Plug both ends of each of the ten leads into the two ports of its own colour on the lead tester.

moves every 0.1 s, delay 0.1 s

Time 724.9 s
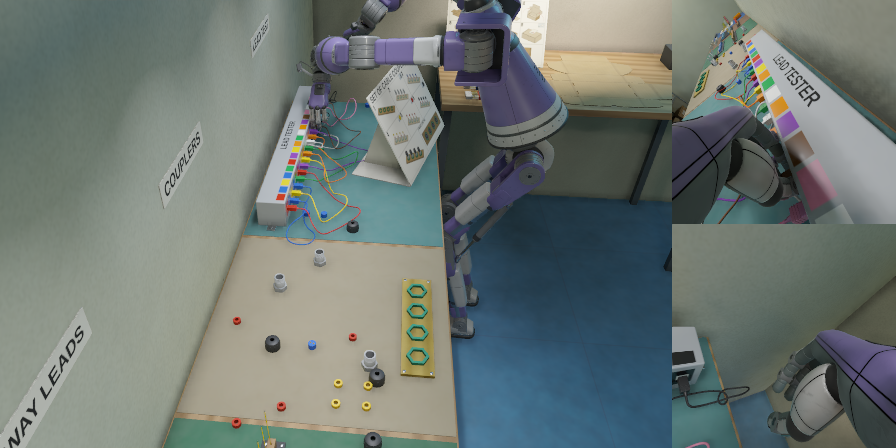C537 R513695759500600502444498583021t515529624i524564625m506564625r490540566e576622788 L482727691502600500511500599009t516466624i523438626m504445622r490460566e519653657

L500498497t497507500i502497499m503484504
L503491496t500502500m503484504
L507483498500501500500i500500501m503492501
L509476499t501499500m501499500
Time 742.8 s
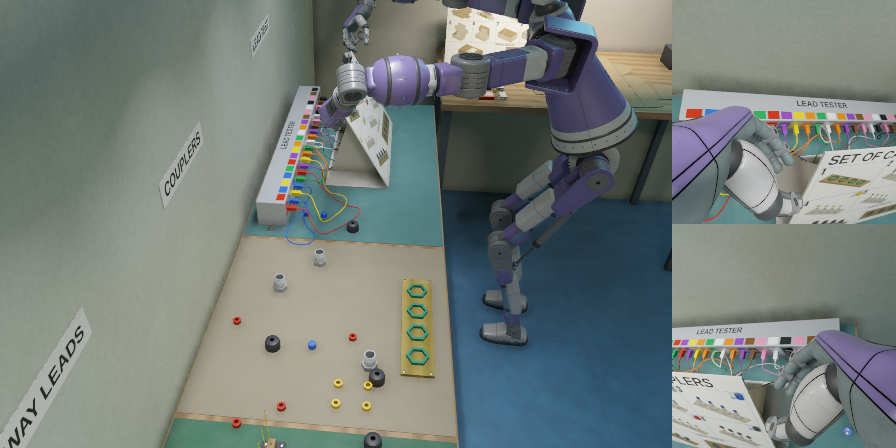C537 R519674733526563427413549511030t515524624i524569625m506569625r490540566e602637756 L505675600542561567586450491030t515476625i524431625m506431626r490460566e578637578

hold
L499500501
hold
hold
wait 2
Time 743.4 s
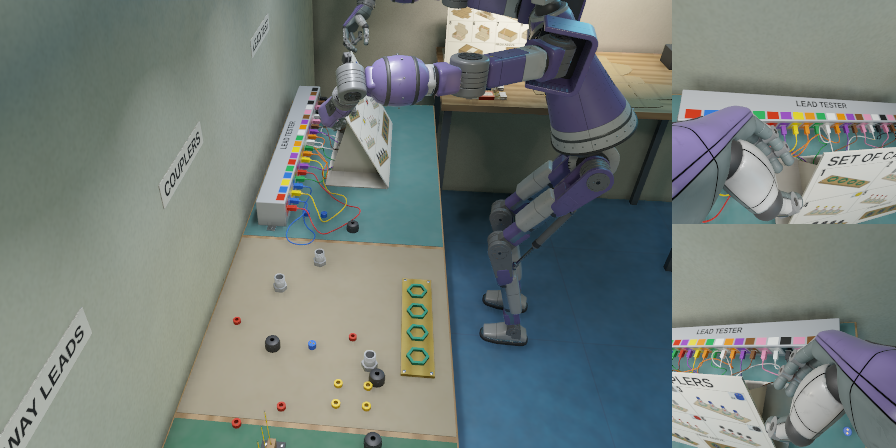C537 R519674733526563427413549511030t515524624i524569625m506569625r490540566e602637757 L504675600542561567586450491030t515476625i524431625m506431626r490460566e578637579

hold
hold
hold
hold
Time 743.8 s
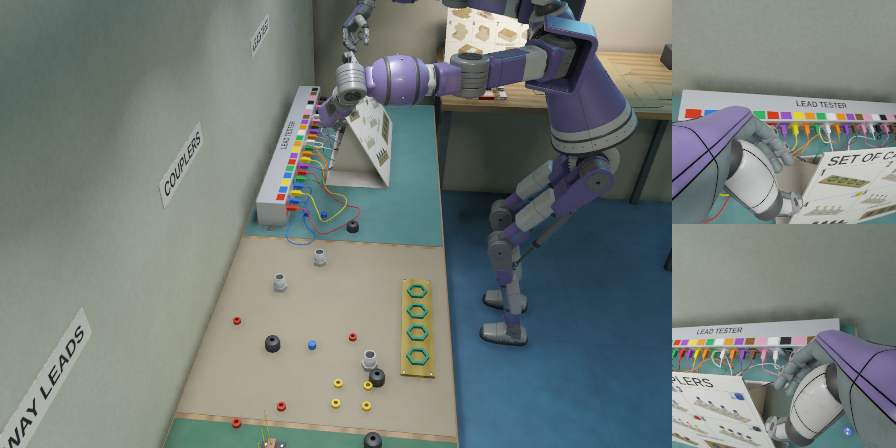C537 R519674733526563427413549511030t515524624i524569625m506569625r490540566e602637757 L504675600542561567586450491030t515476625i524431625m506431626r490460566e578637579

hold
hold
hold
hold
